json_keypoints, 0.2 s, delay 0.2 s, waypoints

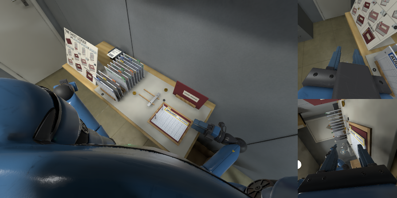R 375 -186 83, 30 94 -18, -8 -16 -98, 56. L 349 601 204, 47 67 -58, 70 -68 -21, 36. Base. Head 17 60. Camera 94 19 742, 48 14 -86, 29 -96 0
{"right": {"points": [338.6, -298.8, 104.5, 377.9, -180.2, 120.6, 371.4, -192.6, 45.4]}, "left": {"points": [293.0, 520.6, 272.9, 369.3, 581.6, 197.7, 329.7, 619.8, 209.7]}, "base": [0.0, 0.0, 0.000], "head": [0.291, 1.041]}

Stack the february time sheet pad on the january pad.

{"right": {"points": [355.6, -290.9, 184.4, 392.1, -175.1, 181.4, 389.1, -181.2, 144.6]}, "left": {"points": [293.1, 520.7, 273.1, 369.4, 581.7, 198.0, 329.8, 619.9, 209.9]}, "base": [0.1, -0.2, 0.000]}
